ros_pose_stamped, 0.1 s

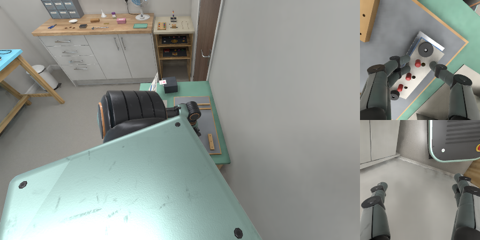R 184 -266 627, 3 -4 -100, 2 100 -4, 126, tips 0 -75 146, 12 74 147, -12 74 147. L 313 425 939, -1 1 -100, -100 -9 1, 37, tips 0 27 146, 12 -27 146, -12 -26 146. Base. Head 65 54. Camera 83 67 1682, 25 53 -81, 90 -43 0
right_pose: {position: {x: 0.1841, y: -0.2656, z: 0.6274}, orientation: {x: 0.010, y: 1.000, z: -0.018, w: 0.016}}
right_gripper: {position: 0.1261}
right_thumb: {thumb_x: 0.0000, thumb_y: -0.0749, thumb_z: 0.1456}
right_index: {index_x: 0.0115, index_y: 0.0736, index_z: 0.1467}
right_middle: {middle_x: -0.0115, middle_y: 0.0736, middle_z: 0.1467}
left_pose: {position: {x: 0.3127, y: 0.4252, z: 0.9387}, orientation: {x: 0.738, y: -0.675, z: -0.007, w: 0.002}}
left_gripper: {position: 0.0368}
left_thumb: {thumb_x: 0.0000, thumb_y: 0.0272, thumb_z: 0.1456}
left_index: {index_x: 0.0115, index_y: -0.0268, index_z: 0.1464}
left_middle: {middle_x: -0.0115, middle_y: -0.0264, middle_z: 0.1462}
base: {forward: 0.0000, left: 0.0000, turn_left: 0.000}
head: {pan: 1.129, tilt: 0.943}

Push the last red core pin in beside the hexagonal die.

right_pose: {position: {x: 0.1841, y: -0.2654, z: 0.6275}, orientation: {x: 0.010, y: 1.000, z: -0.018, w: 0.016}}
left_pose: {position: {x: 0.3131, y: 0.4250, z: 0.9537}, orientation: {x: 0.738, y: -0.675, z: -0.007, w: 0.002}}
left_gripper: {position: 0.0365}
left_thumb: {thumb_x: 0.0000, thumb_y: 0.0276, thumb_z: 0.1454}
left_index: {index_x: 0.0115, index_y: -0.0266, index_z: 0.1466}
left_middle: {middle_x: -0.0115, middle_y: -0.0262, middle_z: 0.1462}
base: {forward: 0.0001, left: 0.0001, turn_left: 0.000}
